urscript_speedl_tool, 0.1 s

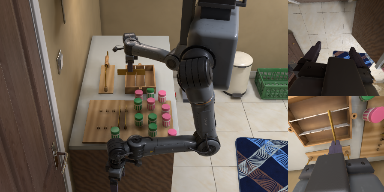R -76 1272 1874, 0 100 0, 1 0 -100, 2. L -103 1281 1028, 0 100 0, 21 0 98, 94. Base. Camera 2253, 0 62 79, 100 -1 0

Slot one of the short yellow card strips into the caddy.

speedl(in_tool([0.098, -0.191, 0.011, 0.00, 0.00, 0.00]), a=5) # right
rq_move(254) # right
speedl(in_tool([0.000, 0.000, 0.000, 0.00, 0.00, 0.00]), a=5) # left
rq_move(0) # left
set_base([0.000, 0.000, 0.00])
